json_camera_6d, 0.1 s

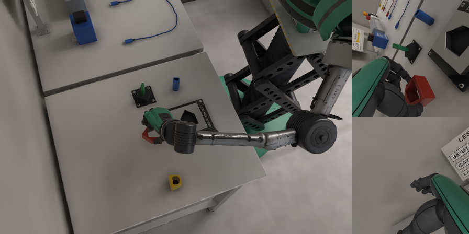R -92 -474 744, -5 97 -23, -100 -5 0, 96, tips 15 -12 123, 21 106 124, 4 106 125, -13 107 122, -28 104 102. L -65 43 921, -40 45 80, 21 89 -40, 29, tips 15 -16 124, 15 -75 125, 6 -45 63, -10 -42 56, -22 -42 51. Base. Camera 929, 4 -42 -91
{"right": {"position": [-0.092, -0.474, 0.744], "rotation": [0.016, -0.232, -0.973, -0.998, -0.055, -0.004], "gripper": 0.096, "thumb": [0.015, -0.012, 0.123], "index": [0.021, 0.106, 0.124], "middle": [0.004, 0.106, 0.125], "ring": [-0.013, 0.107, 0.122], "little": [-0.028, 0.104, 0.102]}, "left": {"position": [-0.065, 0.043, 0.921], "rotation": [0.892, -0.007, 0.452, 0.210, 0.892, -0.401], "gripper": 0.029, "thumb": [0.015, -0.016, 0.124], "index": [0.015, -0.075, 0.125], "middle": [0.006, -0.045, 0.063], "ring": [-0.010, -0.042, 0.056], "little": [-0.022, -0.042, 0.051]}, "base": [0.000, 0.000, 0.000]}

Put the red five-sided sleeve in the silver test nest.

{"right": {"position": [-0.092, -0.474, 0.744], "rotation": [0.016, -0.232, -0.973, -0.998, -0.055, -0.004], "gripper": 0.096, "thumb": [0.015, -0.012, 0.123], "index": [0.021, 0.106, 0.124], "middle": [0.004, 0.106, 0.125], "ring": [-0.013, 0.107, 0.122], "little": [-0.028, 0.104, 0.102]}, "left": {"position": [-0.043, 0.032, 0.925], "rotation": [0.915, 0.225, 0.336, -0.067, 0.904, -0.421], "gripper": 0.014, "thumb": [0.016, -0.034, 0.121], "index": [0.017, -0.056, 0.121], "middle": [0.006, -0.045, 0.063], "ring": [-0.010, -0.042, 0.057], "little": [-0.022, -0.042, 0.051]}, "base": [0.000, 0.000, 0.000]}
